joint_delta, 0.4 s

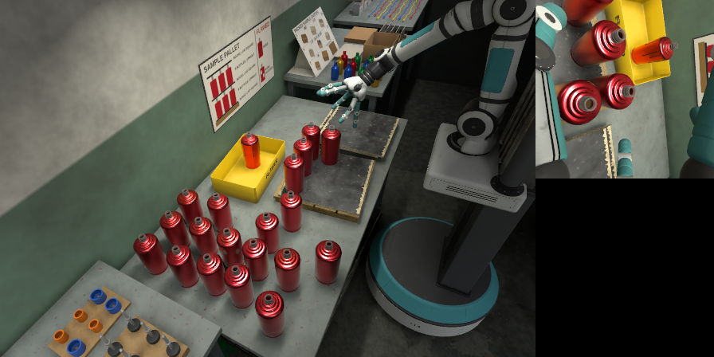R joints 12 -2 133 73 39 -19, 557 45 334, 59 49 -64, 65 -76 0, 158, tips 0 -87 147, 112 -36 130, 51 70 147, -51 70 147, -113 -37 129. Torso joints 590. Base. Camera 207 1142 1040, 39 -62 -69, -88 -47 -8

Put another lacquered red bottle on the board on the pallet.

R501501500501500498501t500500500i500500500m500501500r500499500l500500500 B501564500
